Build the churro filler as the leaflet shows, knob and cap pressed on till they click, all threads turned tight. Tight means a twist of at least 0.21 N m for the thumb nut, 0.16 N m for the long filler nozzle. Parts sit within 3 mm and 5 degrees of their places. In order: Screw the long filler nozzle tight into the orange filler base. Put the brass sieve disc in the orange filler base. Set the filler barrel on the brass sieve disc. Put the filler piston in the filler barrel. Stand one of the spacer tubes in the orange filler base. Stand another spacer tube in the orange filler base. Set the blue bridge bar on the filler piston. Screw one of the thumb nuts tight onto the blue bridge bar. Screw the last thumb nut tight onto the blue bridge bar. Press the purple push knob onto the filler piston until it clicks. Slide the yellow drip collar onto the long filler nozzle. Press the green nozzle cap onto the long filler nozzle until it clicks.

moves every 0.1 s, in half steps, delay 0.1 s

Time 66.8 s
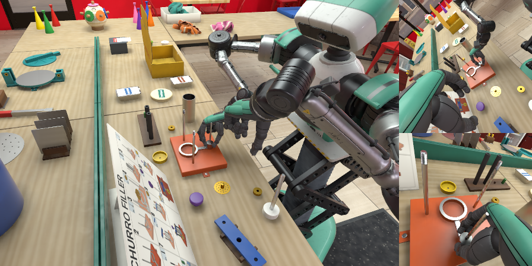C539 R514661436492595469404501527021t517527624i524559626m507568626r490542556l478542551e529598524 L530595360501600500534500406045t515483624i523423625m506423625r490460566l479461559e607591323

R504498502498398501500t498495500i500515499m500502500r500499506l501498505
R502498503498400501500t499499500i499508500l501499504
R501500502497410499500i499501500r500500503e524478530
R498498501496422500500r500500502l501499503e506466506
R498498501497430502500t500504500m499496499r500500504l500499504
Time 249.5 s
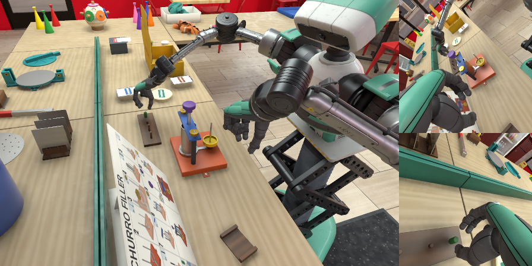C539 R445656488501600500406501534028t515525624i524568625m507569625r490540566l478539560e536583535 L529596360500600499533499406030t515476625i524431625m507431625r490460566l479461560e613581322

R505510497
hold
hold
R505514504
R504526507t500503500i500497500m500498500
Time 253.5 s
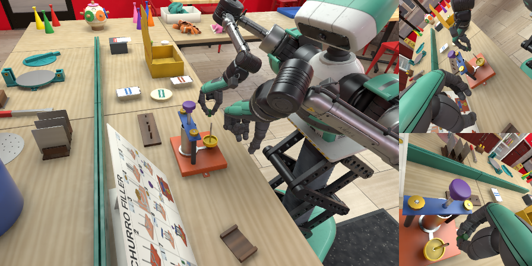C539 R514627438500600500406500534004t516537624i524553625m506558625r490542556l478541551e534563516 L529596360500600499533499406030t515476625i524431625m507431625r490460566l479461560e613581322

R508514493
Rt499509497i499498499m500493497r500501500l500501500
hold
hold
R504506500501500502500
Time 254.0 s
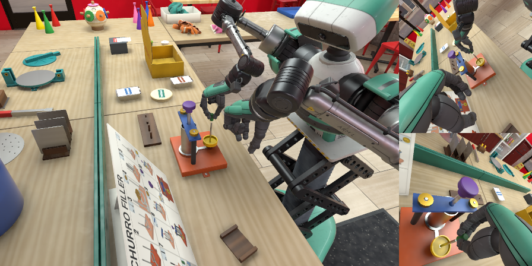C539 R515629436500600500406500534004t515536624i524553625m506558626r490543556l478542551e532563512 L529596360500600499533499406030t515476625i524431625m507431625r490460566l479461560e613581322

R504510500505500504500
R504512500505500504500
R505512497505500504500
R505512497
R504512500
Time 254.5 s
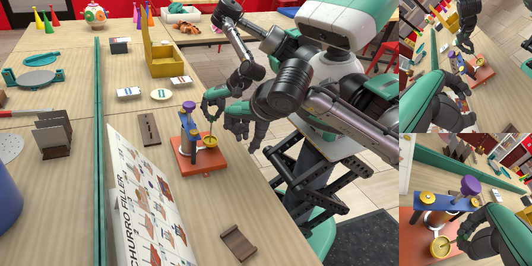C539 R515632436497600503406496534004t515536624i524553625m506558626r490543556l478542551e532563509 L529596360500600499533499406030t515476625i524431625m507431625r490460566l479461560e613581322

R503514501e494510490
R503516501e495506491
R503514501e494510490
R504512500
hold
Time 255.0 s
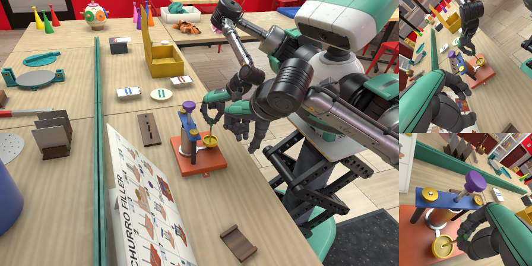C539 R515635436497600503406496534004t515536624i524553625m506558626r490543556l478542551e532564508 L530596360500600499533499406030t515476625i524431625m507431625r490460566l479461560e613581322

hold
R504502502
hold
Rt499507498i499498500m500495498
Rt500502499i500499500m500498499
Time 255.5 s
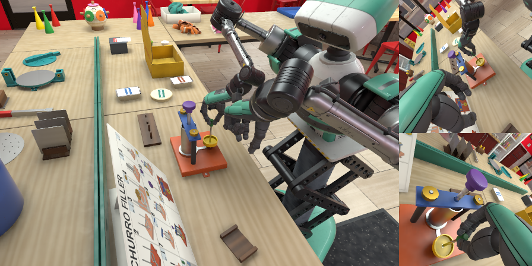C539 R515635436497600503406496534004t515536624i524553625m506558626r490543556l478542551e531564508 L530596360500600499533499406030t515476625i524431625m507431625r490460566l479461560e613581322

Rt500499500i500501500m500501500
Rt500499500m500501500
Rt500498500i500502500m500502500
R503494501t500498500i500503500m500502500
R503484501t500495500i500508500m500505500r500499501l500499501
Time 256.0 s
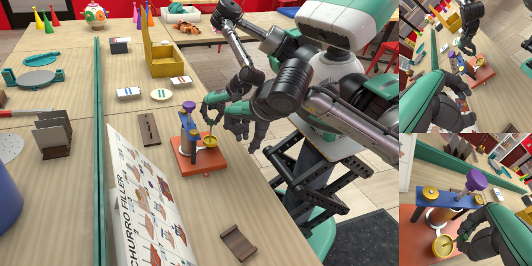C539 R515636436497600503406496534009t515534624i524555625m507561626r490543556l478542551e531564508 L529596360500600499533499406030t515476625i524431625m507431625r490460566l479461560e613581322

R503476501t500496500i500508500m500503500r500498504l500500503
R504478500t500504500i500497500m500495499r500498510l501497508
R504486500i500496500
Ri500495500m500494500
Rt500505500i500495500m500495500
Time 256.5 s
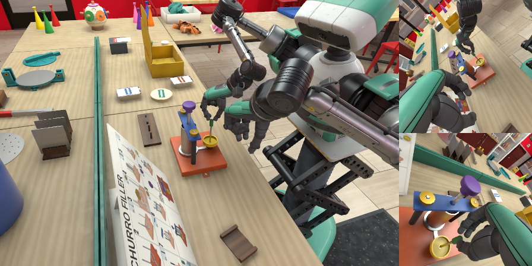C539 R515631436497600503406496534007t515535624i524557625m507558625r490540565l479539559e532563509 L530596360500600499533499406030t515476625i524431625m507431625r490460566l479461560e613581322

Rt500504500i500495500m500495500
Rt500504500i500494500m500495500
Rt500505500m500496500
R504506500t500505499i499497499m499498499
R503512501t502518493i497491496m499491495r500500498l500501499
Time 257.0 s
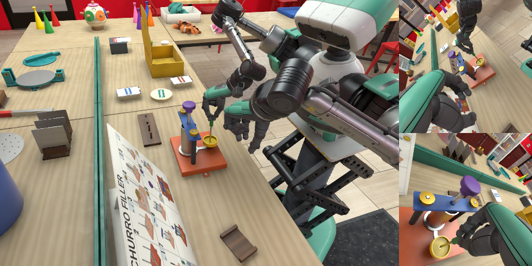C539 R515631436497600503406496534000t515541625i524551626m507552626r490540566l479539559e532563509 L529596360500600499533499406030t515476625i524431625m507431625r490460566l479461560e613581322

R503518501t502522490i497489495m499489494r500500497l501500497
R504522500t503522490i497488495l501501497
R504528500t505534480i495482491m498485491r500500497
R503532501t505537477i493481490m497483490r500500497l501500498
R501538502l500500498
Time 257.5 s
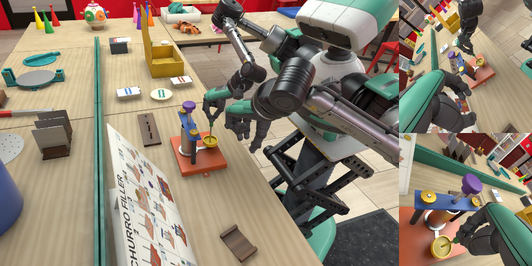C539 R515632436496600503406496534000t515545623i523549625m506548623r490540562l479540556e532563509 L530595360500600499533499406030t515476625i524431625m507431625r490460566l479461560e613581322

R498540504t506534479r500500497l500500498
R498540504t506534479l500500498
Rr500501497l500501498
Rl500501498
Rr500501498
R498538504t505532482i494484492m499486493r500501498l500501499
R498526504t504526487i495487494m499489495l500501499
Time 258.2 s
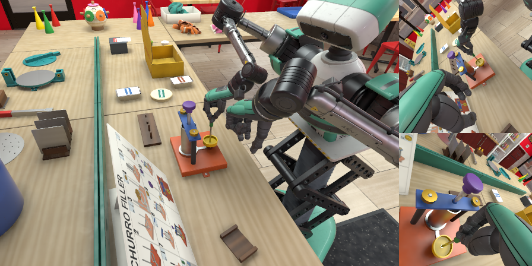C539 R515633435496600503406495534000t515546622i524548625m506548622r490541558l478541552e531564508 L531595360500600499533500406030t515476625i524431625m507431625r490460566l479461560e613581322

R498512504t504523489i496489495m499491496e496508493
R493496508501496497500t502511494i497497498m500500499r500500502l500500501e501500506
R490482515501490497500t500489500i498514501m500515502r500499503l501497503
R484472525500478500500t499475501i499526501m500525502r500499508l501498507
R480470537500466500500t499472502i500524500m501523502r500499505l500499504
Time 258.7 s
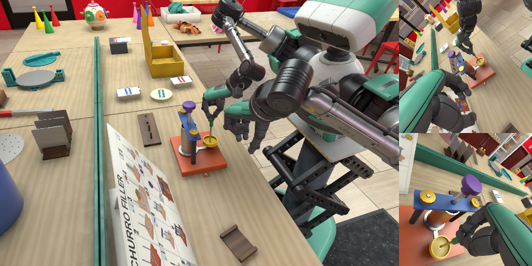C539 R514631437498600504405497531000t516544622i524551625m507551623r490541558l478541552e533563511 L529596360500600500533499406030t515476625i524431625m507431625r490460566l479461560e613581322

R472468551500452500500i500517500m499516501l500500503
R463464560499442498500r500500502l500500502
R457462566499434498500m499503500e552548622
R456462567499428498500r500500502l500500502e558552605
R457462566501424497500
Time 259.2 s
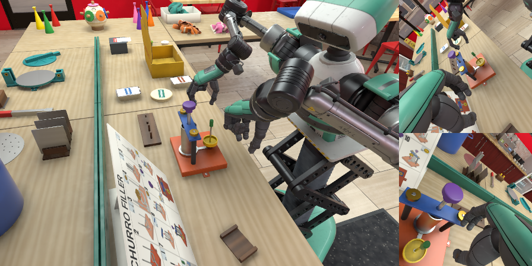C539 R505622450497600502401498488045t515517624i524577626m506577626r490540565l478539558e543569539 L530596360500600500533500406030t515476625i524431625m507431625r490460566l479461560e613581322

R456460567501422497500r500500501
R455458570499420498500
R455460570500420500500l501500500
R456460567500420500500
R456460567500420500500
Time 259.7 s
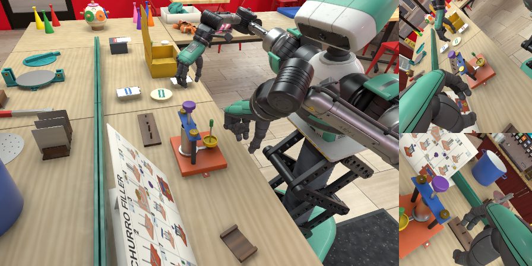C539 R493611467498600501431499428046t515516624i524577626m506577625r490540566l478539559e557582557 L530596360500600499533499406030t515476625i524431625m507431625r490460566l479461560e613581322

R456460567501422497500
R457460566501424497500e441466446
R458460563500428500500
R460462562500434500500
R466468554502444499500
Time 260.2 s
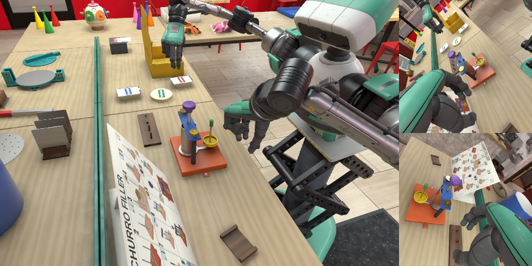C539 R481601484499600500491500400046t515516624i524577626m506577625r490540566l479539559e551579552 L529596360500600499533499406030t515476625i524431625m507431625r490460566l479461560e613581322

R475476544502456499500
R485484530502470499500
R495492519502482499500
R501496509
hold
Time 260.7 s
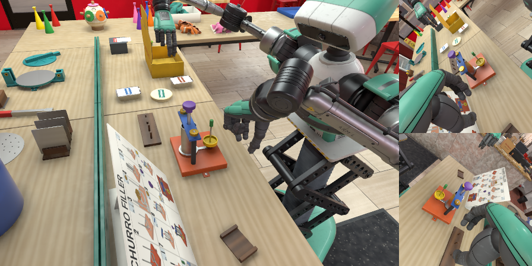C539 R474594494500600499526499403046t515516624i524577626m506577625r490540566l479539559e542575542 L529596360500600499533499406030t515476625i524431625m507431625r490460566l479461560e613581322

hold
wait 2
R507504500
hold
R504504500
hold
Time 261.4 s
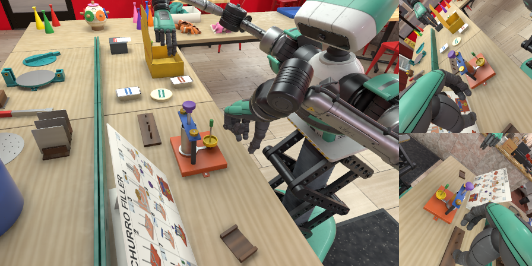C539 R474594495501600500527500404046t515516624i524577626m506577625r490540566l479539559e542574541 L529596360500600499533499406030t515476625i524431625m507431625r490460566l479461560e613581322

hold
R507502500
hold
hold
hold
hold
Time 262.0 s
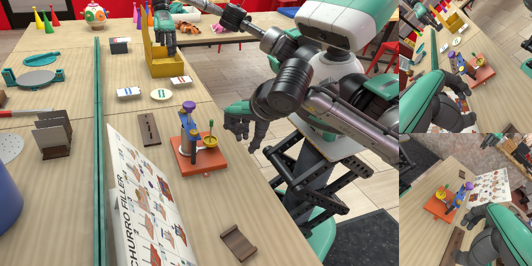C539 R474595495501600500527500404046t515516624i524577626m506577625r490540566l479539559e542574541 L529596360500600499533499406030t515476625i524431625m507431625r490460566l479461560e613581322

hold
hold
hold
hold
hold
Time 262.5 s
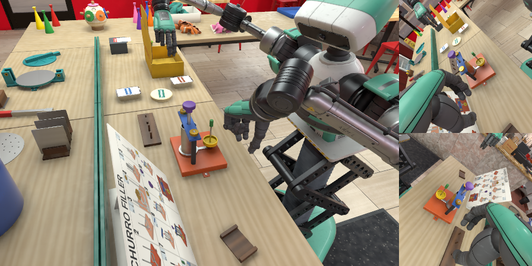C539 R474595495501600500527500404046t515516624i524577626m506577625r490540566l479539559e542574541 L529596360500600499533499406030t515476625i524431625m507431625r490460566l479461560e613581322

hold
hold
hold
hold
hold
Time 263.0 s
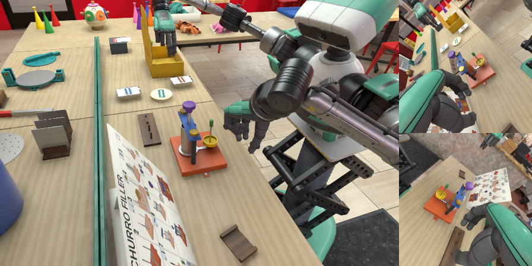C539 R474595495501600500527500404046t515516624i524577626m506577625r490540566l479539559e542574541 L529596360500600499533499406030t515476625i524431625m507431625r490460566l479461560e613581322

done
